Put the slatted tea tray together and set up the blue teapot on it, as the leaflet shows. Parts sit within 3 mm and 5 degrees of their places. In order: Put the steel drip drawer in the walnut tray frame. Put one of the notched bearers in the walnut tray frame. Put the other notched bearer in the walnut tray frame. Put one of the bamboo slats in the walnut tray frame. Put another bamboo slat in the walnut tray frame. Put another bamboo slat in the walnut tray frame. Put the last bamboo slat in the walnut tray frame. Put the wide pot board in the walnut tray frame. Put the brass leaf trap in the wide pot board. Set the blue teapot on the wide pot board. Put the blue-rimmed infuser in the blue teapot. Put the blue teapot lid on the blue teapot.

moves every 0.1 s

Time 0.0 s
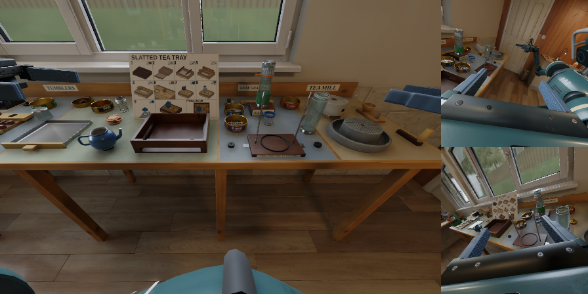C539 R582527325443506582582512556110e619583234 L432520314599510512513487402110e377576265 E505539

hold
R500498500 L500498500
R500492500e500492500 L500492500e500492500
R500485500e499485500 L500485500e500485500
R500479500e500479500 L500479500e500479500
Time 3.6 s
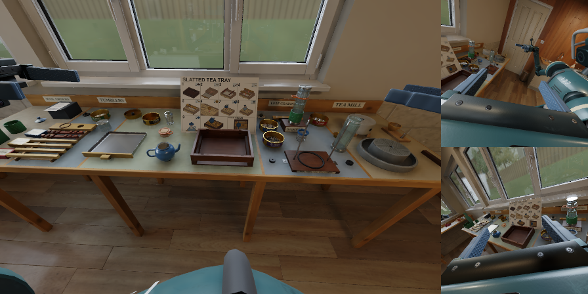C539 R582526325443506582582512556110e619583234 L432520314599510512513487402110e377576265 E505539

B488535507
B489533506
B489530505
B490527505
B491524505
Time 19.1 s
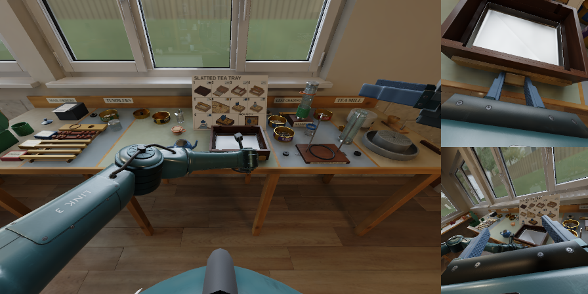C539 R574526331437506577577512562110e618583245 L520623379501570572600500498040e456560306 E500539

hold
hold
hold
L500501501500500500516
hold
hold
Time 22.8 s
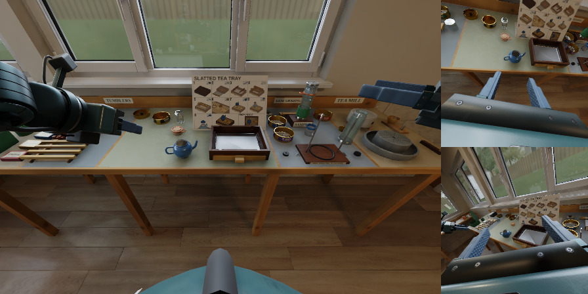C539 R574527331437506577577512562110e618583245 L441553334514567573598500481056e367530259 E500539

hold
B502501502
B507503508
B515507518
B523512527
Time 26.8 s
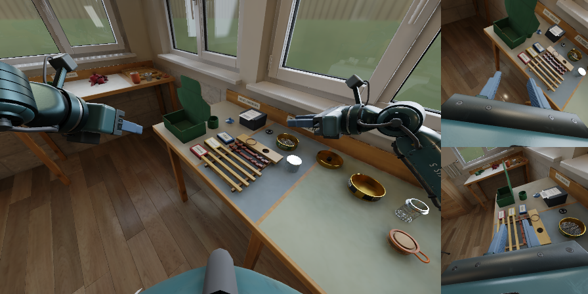C539 R552562358441543568578506563029e616577262 L441553334514567573598500481056e367530259 E500539

R474539529491499491500
R475539528491499491500
R475539527492499490500
R476539527492499490500
R476538527492499491500
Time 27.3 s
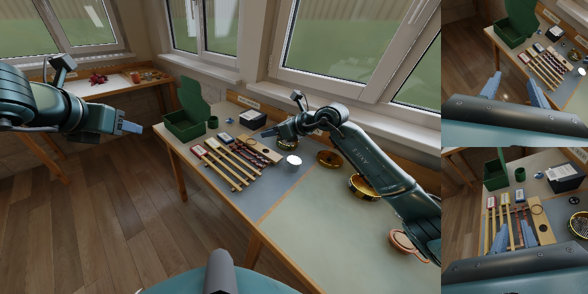C539 R538584373449563558577503564028e601580280 L441553334514567573598500481056e367530259 E500539

R477537527492499491500
R478537525493499492500
R480536523494499493500
R483536520495500493500
R486535516495500494500
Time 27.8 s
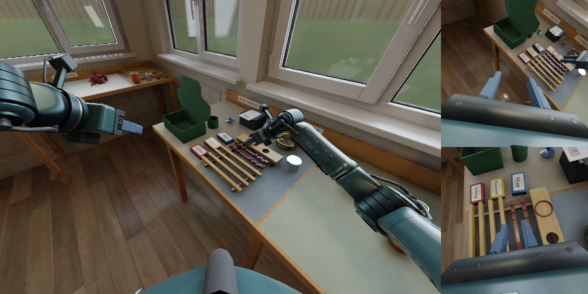C539 R528603385457576549576501565028e584579293 L441554334514567573598500481056e367530259 E500539

R492532510
R497525504499500499500
R500515500
hold
hold
hold
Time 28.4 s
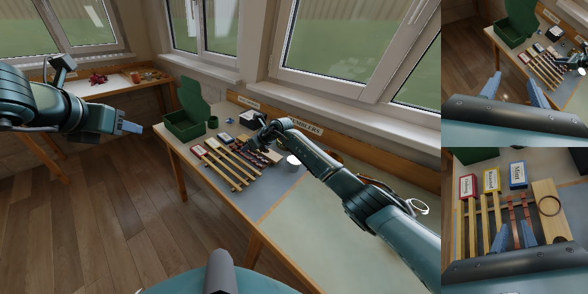C539 R526614388460579547576500565028e579580294 L441554334514567573598500481056e367530259 E500539

hold
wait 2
R498508499
R497517497500501500500e496510495
R497519497
R499515499
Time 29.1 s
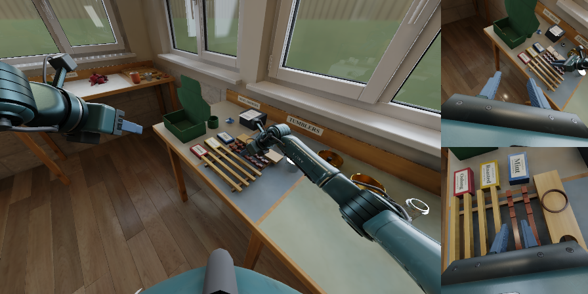C539 R525620387460579547577500564028e578583293 L441553334514567573598500481056e367530259 E500539

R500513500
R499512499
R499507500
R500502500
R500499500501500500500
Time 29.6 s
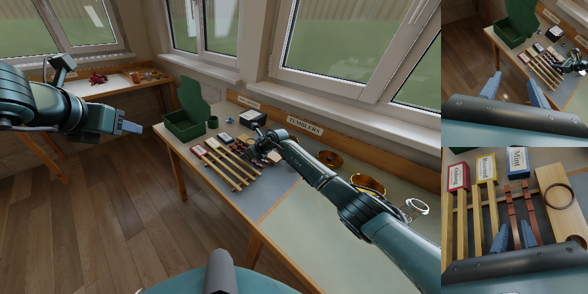C539 R525624387460579547577500564028e577584292 L441553334514567573598500481056e367530259 E500539

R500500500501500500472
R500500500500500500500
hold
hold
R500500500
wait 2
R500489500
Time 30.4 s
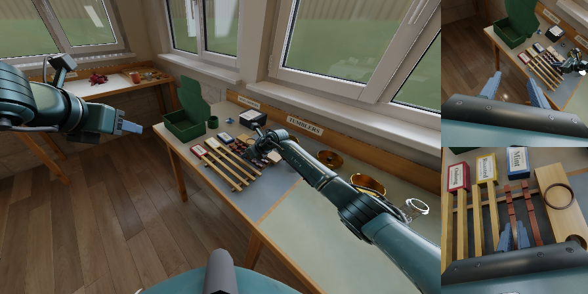C539 R525624387460578548577500564011e577584292 L441553334514567573598500481056e367530259 E500539

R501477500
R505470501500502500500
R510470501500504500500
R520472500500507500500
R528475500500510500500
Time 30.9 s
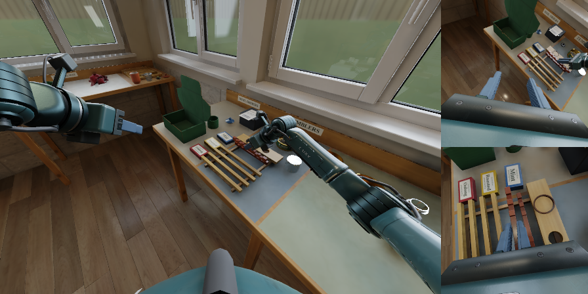C539 R530609387463578550580500559011e582580293 L441553334514567573598500481056e368530259 E500539

R536480501500512500500
R542484501500514500500
R546489501500516500500
R547492501500517500500e516500490
R548494500500517500500
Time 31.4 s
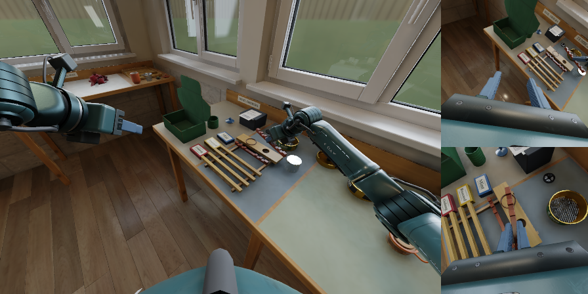C539 R553601387478578558594500535011e593578288 L441553334514567573598500481056e367530259 E500539

R548495500500517500500
R546496500500516500500
R541496500500515500500
R533496501500512499500
R523497500500508499500
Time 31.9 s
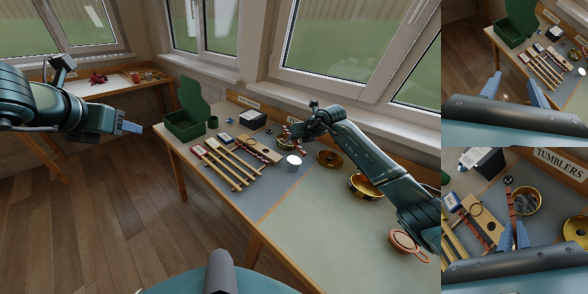C539 R575599387494578562600500509011e600576284 L441553334514567573598500481056e367530259 E500539

R512499500500504500500
hold
hold
hold
B498500497
B493502489
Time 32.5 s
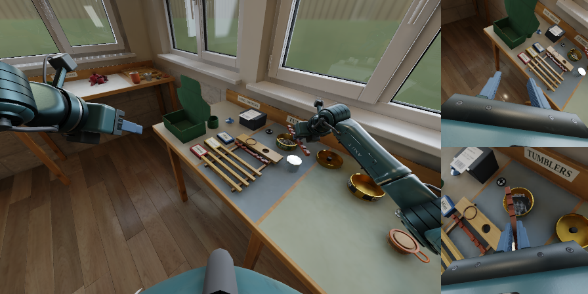C539 R579598387498578562600500504011e601576283 L441554334514567573598500481056e368530259 E500539

B485504477
B477506465
B470508454
B465510444
B461512436
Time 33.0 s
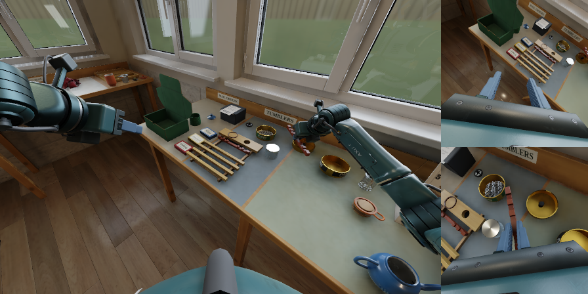C539 R579598387497578562600500504011e601576283 L441554334514567573598500481056e367530259 E500539

B457513431
B454514427
B453514424
B453515424
B454515426
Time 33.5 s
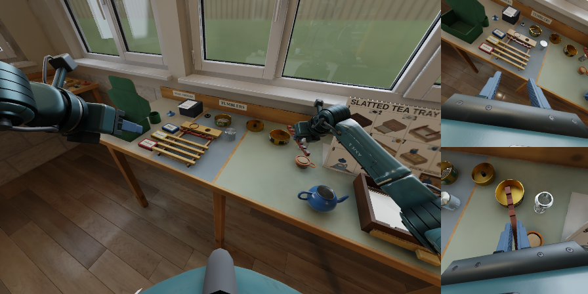C539 R579598387497578562600500504011e601576283 L441553334514567573598500481056e367530259 E500539

B456513430
B460512435
B465510443
B471509453
B477507463
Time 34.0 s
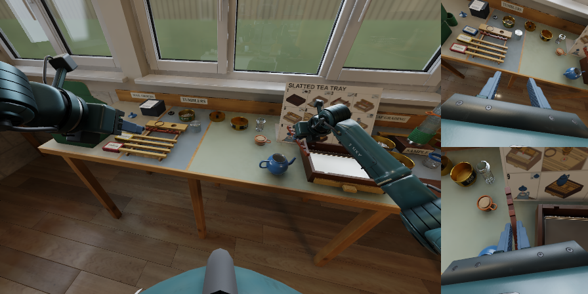C539 R579598387497578562600500504011e601576284 L441553334514567573598500481056e367530259 E500539

B484504474
B492502486
hold
hold
hold
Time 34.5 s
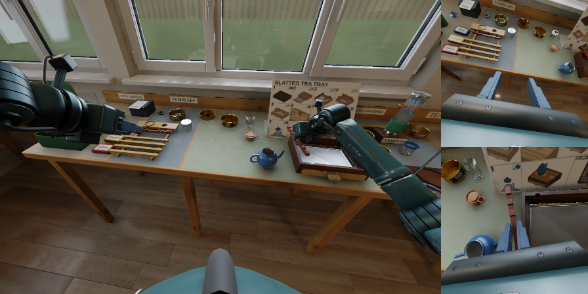C539 R579598387497578562600500504011e601576283 L441554334514567573598500481056e368530259 E500539

hold
hold
hold
R514505501500505500500
R528511502500510500500
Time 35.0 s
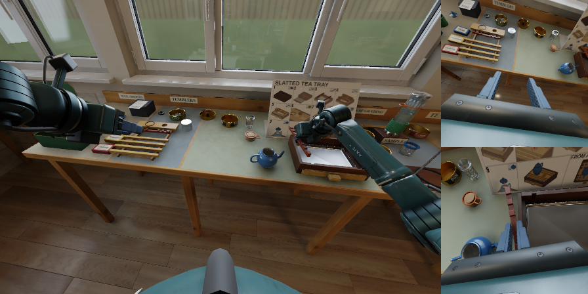C539 R583600387501578562600500499011e601576283 L441553334514567573598500481056e368530259 E500539

R536515503500512500500
R535518503500513500500
R524520501500509500500
R510519500
R503511500500501499500
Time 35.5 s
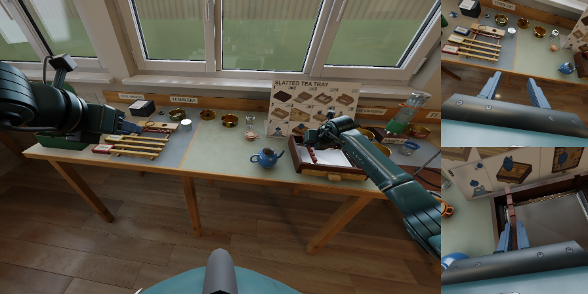C539 R596609388510579561599500484011e602578281 L441553334514567573598500481056e367530259 E500539

hold
hold
hold
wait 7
R498501501500500501500
R496501502
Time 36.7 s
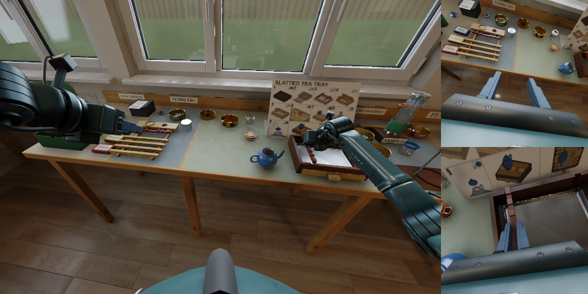C539 R595610388510579561599500484011e601578281 L441553334514567573598500481056e367530259 E500539

R497502502
R499503501
R502502500
R502502500
R500502500
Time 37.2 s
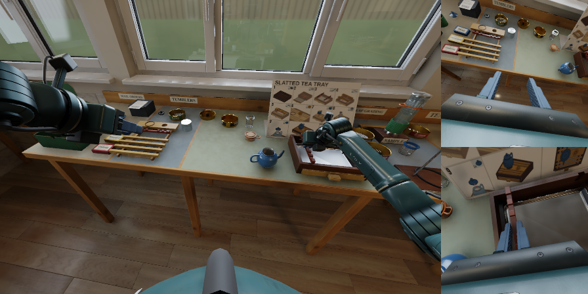C539 R595611389510579561599501484011e601578282 L441553334514567573598500481056e367530259 E500539

R497501500
R498501500
R501502500
R501507500
R500510500
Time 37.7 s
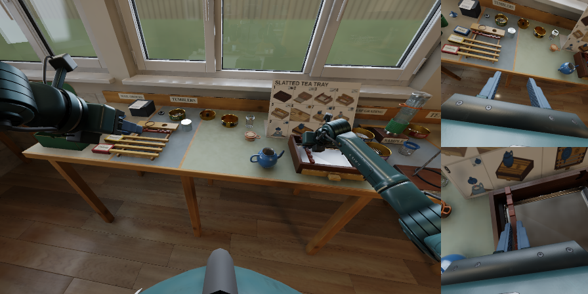C539 R595612389510579561599501484011e601579282 L441553334514567573598500481056e367530259 E500539

R499509500
R500506500
R500503500
hold
hold
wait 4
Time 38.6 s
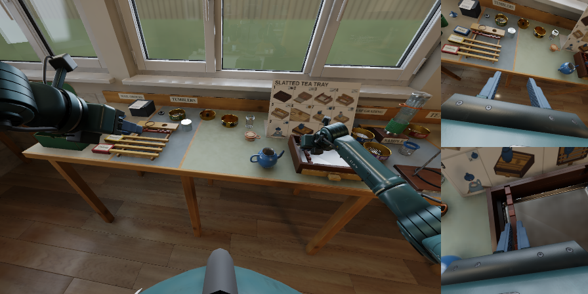C539 R595615389510579561599501484011e600580281 L441553334514567573598500481056e367530259 E500539

R500501500500500500510
R500501500500500500507
hold
hold
R500494500
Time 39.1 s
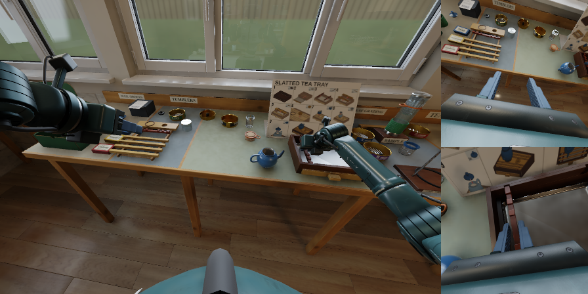C539 R595615389510579561599501484018e600580281 L441553334514567573598500481056e367530259 E500539

R500483500
R495476500500498500500
R485476499500493500500
R475482499500488500510
R468487499500485500500
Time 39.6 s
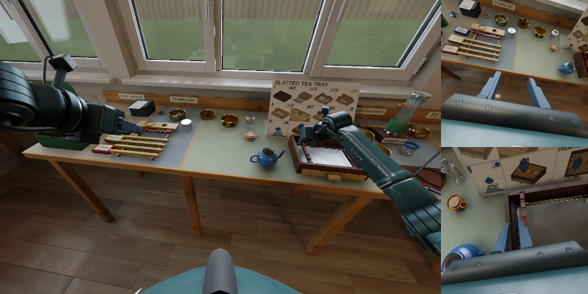C539 R587604388502579562600500496022e601577282 L441553334514567573598500481056e367530259 E500539

R463491498500483500500
R463493498500483500500
R467495498500484501500
R472496498499487501500
R481497499499491500500
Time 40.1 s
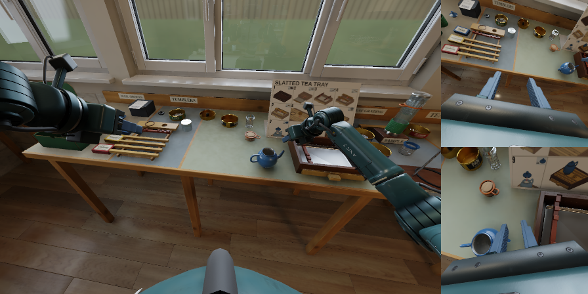C539 R569601387484579560597501524028e599576285 L441553334514567573598500481056e367530259 E500539

R492499500
hold
hold
hold
B502500503
B508500511
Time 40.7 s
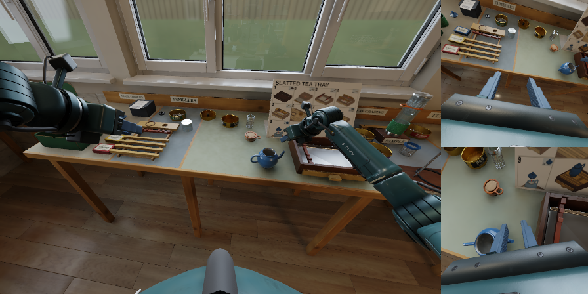C539 R568601388483579559597501526028e599576285 L441553334514567573598500481056e368530259 E500539

B516499523
B525499536
B532500547
B538500556
B544500564
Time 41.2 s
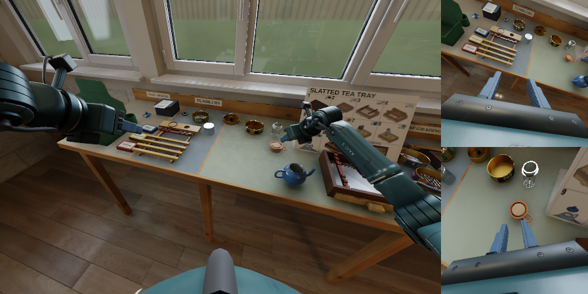C539 R568601387483579559597501526028e600576280 L441553334514567573598500481056e368530260 E500539

B548500570
B550501574
B552501576
B552501575
B550501573
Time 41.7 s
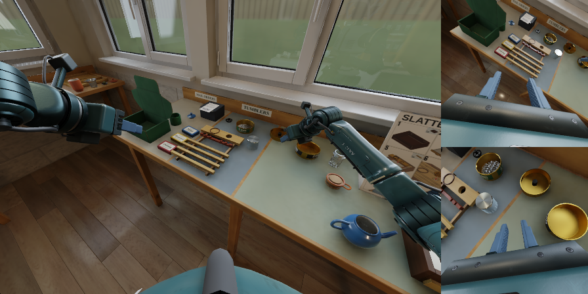C539 R568601387483579559597501526028e600576279 L441553334514567573598500481056e368530260 E500539

B547501570
R499499499501500500500 B543501564
B537500555
B531500545
B524499535
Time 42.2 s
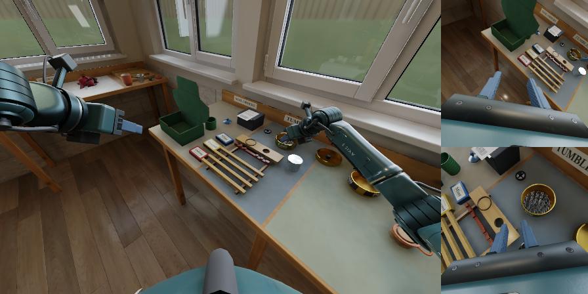C539 R568601387484579560597501526028e599576282 L441553334514567573598500481056e368530259 E500539

B516499524
B507500511
hold
hold
hold
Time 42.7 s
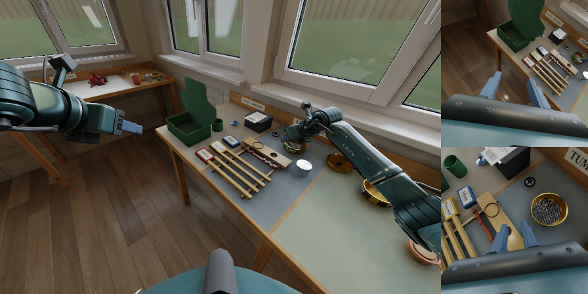C539 R568601387483579560597501526028e599576285 L441553334514567573598500481056e367530259 E500539

hold
hold
R489501499500495500500
R478503499500490500500
R470504499500487500500
R466504498500485500500
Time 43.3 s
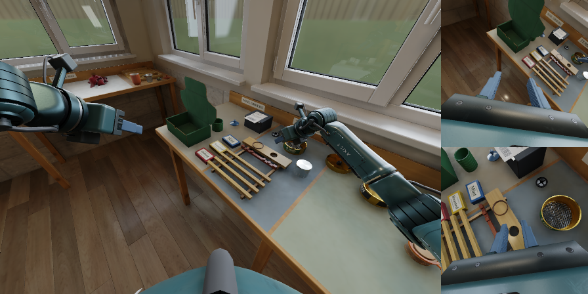C539 R560602387476579557593501538028e596577286 L441553334514567573598500481056e367530259 E500539

R464506498500484500500
R465508498500484500500
R467511498500485499500
R471515497500487500500
R482518498500492500500
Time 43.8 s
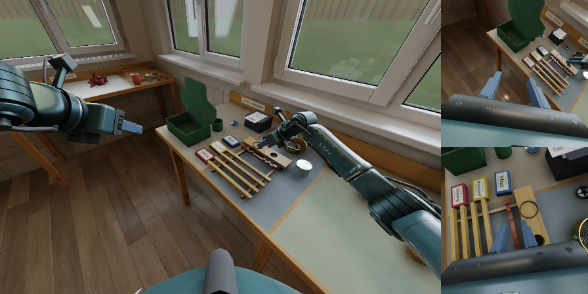C539 R542608386462579548578500562028e589578291 L441553334514567573598500481056e368530259 E500539

R494518499500497500500
R499511500500499500500
hold
R500500500
hold
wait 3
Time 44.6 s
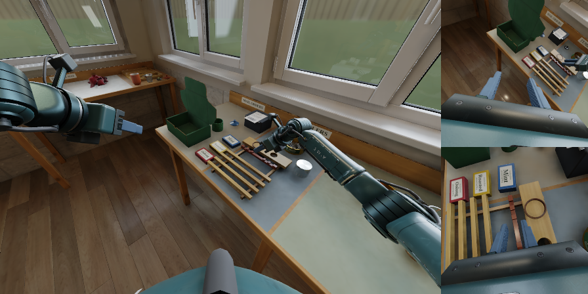C539 R540613386460579547576500565028e588580290 L441553334514567573598500481056e367530259 E500539

R500509500
R499518500
R499520499
R500516499
R500514500
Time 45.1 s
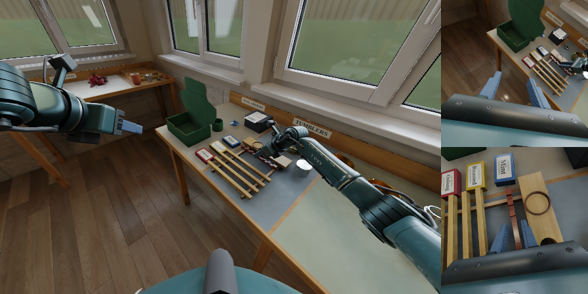C539 R540621386460579547576500565028e587582289 L441553334514567573598500481056e367530259 E500539

R499512500
R499508500
hold
hold
R501499500499500500472
